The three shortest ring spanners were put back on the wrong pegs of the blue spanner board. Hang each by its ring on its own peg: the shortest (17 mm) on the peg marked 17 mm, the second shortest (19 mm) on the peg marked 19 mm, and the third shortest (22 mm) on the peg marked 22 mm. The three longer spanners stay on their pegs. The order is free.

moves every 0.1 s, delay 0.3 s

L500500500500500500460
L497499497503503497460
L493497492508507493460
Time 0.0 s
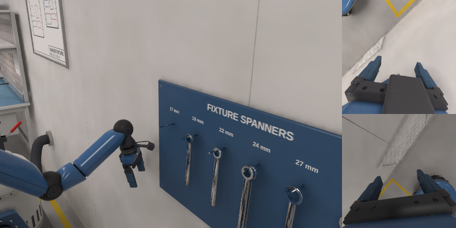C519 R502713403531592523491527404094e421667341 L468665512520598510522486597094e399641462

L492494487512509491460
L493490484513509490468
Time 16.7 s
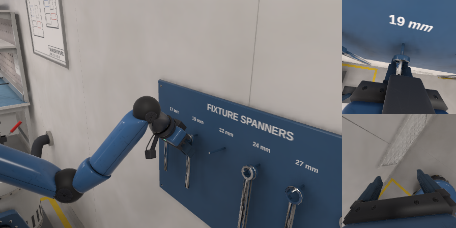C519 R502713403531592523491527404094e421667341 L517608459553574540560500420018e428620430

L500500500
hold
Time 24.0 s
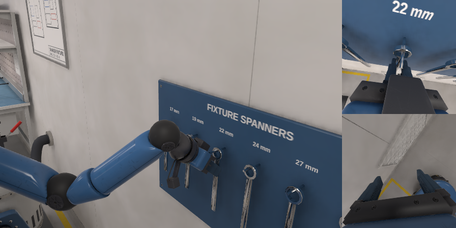C519 R502713403531592523491527404094e421667341 L534609434560566545560500420018e431614414

hold
hold
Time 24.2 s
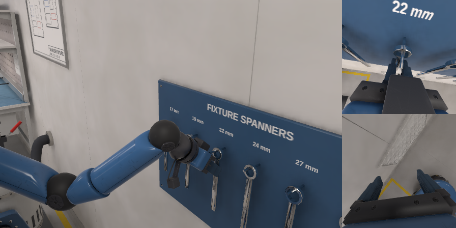C519 R502713403531592523491527404094e421667341 L534610434560566545560500420033e431614414

hold
hold
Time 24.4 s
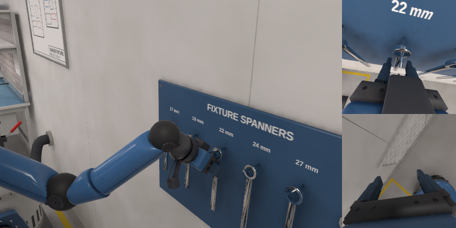C519 R502713403531592523491527404094e421667341 L534610434560566545560500420041e431614414

L487497491499500502500
L475493481498500504500
L469491476497500504500
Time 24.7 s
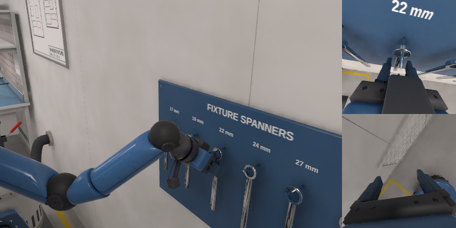C519 R502713403531592523491527404094e421667341 L534610434560566545560500420041e431614414

L466490475497500504500
L466491475497500504500
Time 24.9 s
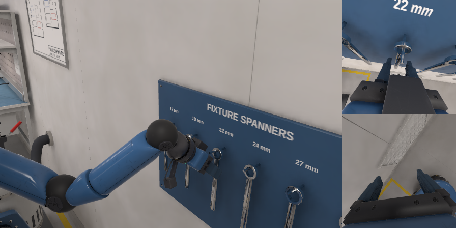C519 R503713403531592523491527404094e421667341 L529608430558568544560500420041e430616412

L468492477497500504500
L474493481497500504500
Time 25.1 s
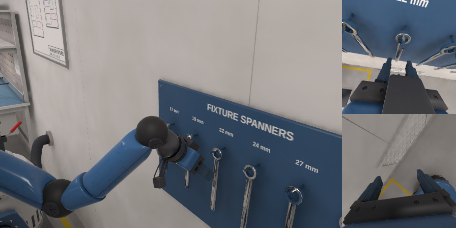C519 R502713403531592523491527404094e421667341 L523607426557570543560500420041e430617411

L480494485498499504500
L488497491
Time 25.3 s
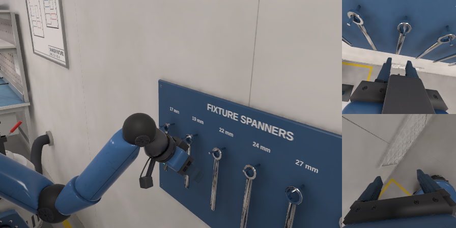C519 R502713403531592523491527404094e421667341 L514604419555573541560499420041e428619406

hold
hold
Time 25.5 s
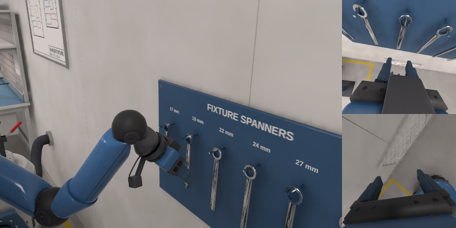C519 R502713403531592523491527404094e421667341 L510603417553575539560500420041e427619405

hold
hold
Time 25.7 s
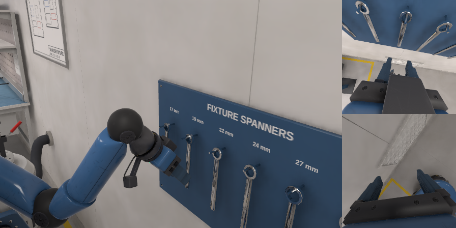C519 R502713403531592523491527404094e421667341 L508603415552576540560500420041e427619404

hold
L500499500
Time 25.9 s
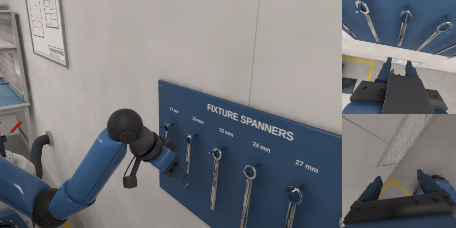C519 R502713403531592523491527404094e421667341 L509603415552576540560500420041e427619404

hold
hold
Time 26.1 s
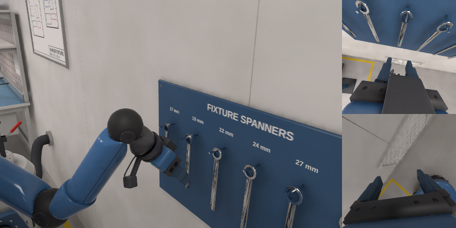C519 R502713403531592523491527404094e421667341 L509603415552576540560500420041e427619404

hold
hold
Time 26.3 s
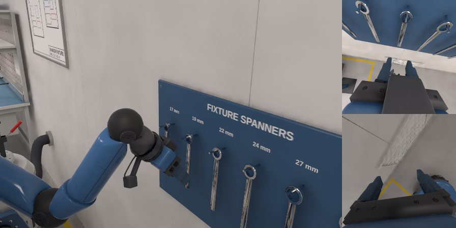C519 R502713403531592523491527404094e421667341 L509603415552576540560500420041e427619404

hold
hold
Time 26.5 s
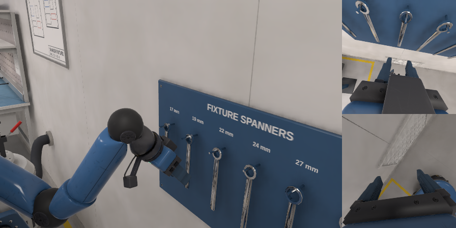C519 R502713403531592523491527404094e421667341 L509603415552576540560500420041e427619404

hold
hold
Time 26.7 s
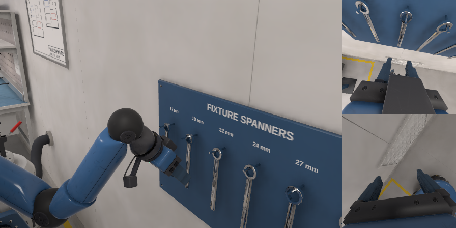C519 R502713403531592523491527404094e421667341 L509603415552576540560500420041e427619404

done
